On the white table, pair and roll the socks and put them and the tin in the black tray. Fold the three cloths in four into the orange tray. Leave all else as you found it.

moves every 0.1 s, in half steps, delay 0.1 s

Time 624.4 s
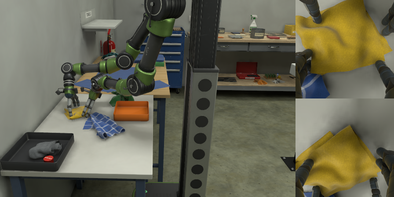C522 R391665624510599505501495600121t500430645i512568647m488568647e470591633 L412666623458591497497502600120t500569646i512432647m488431646e493598545

hold
R502500500t500502501 L502500500
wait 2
Lm500508502
Rt500509500i500492500m500493500 L502500500t500493500i500508500m500509500
R502498500t500512500i500488500m500488500 L502496500t500488500i500512500m500512500
R500492500t500512500i500488500m500489500 L504484498t500489500i500512500
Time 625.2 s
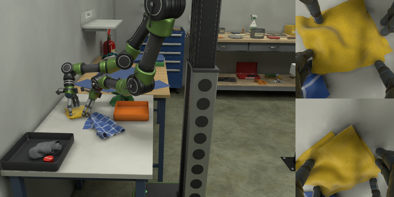C522 R391665624510599504501496600112t500435645i512564647m488565647e470591634 L412665623458591497497502600113t500566646i512436647m488435647e493597545

R500482498t500512500i500489500m500489500 L506466496t500489500i500511500m500512500
R500468498t500512500i500488500m500489500 L510448488t500489500i500512500m500511500
R502458498t500512500i500488500m500489500 L516438476502498498500t500489500i500512500m500511500
R502454500t500512500i500488500m500489500 L521442458502498496500t500489500i500512500m500511500
R502454504t500512500i500488500m500488500 L525452440504496494500t500489500i500512500m500512500
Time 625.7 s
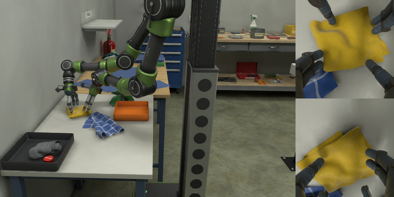C522 R391660625510599505501495600076t500453645i512546647m488547647e471591634 L413657621459591498497501600078t500548646i512454647m488452647e496599543

R502458512498502502500t500512500i500488500m500488500 L527464424504496494500t500489500i500512500m500512500
R504464522498504504500t500512500i500488500m500488500 L529472414504494492500t500488500i500512500m500512500
R507470532498504506500t500512500i500488500m500488500 L531476409504494492500t500488500i500512500m500512500
R509476538498504508500t500510500i500489500m500488500 L531476409504494492500t500488500i500511500m500512500
R511478542496504508500t500505500i500495500m500494500 L531476409504496492500t500493498i500506499m500506499
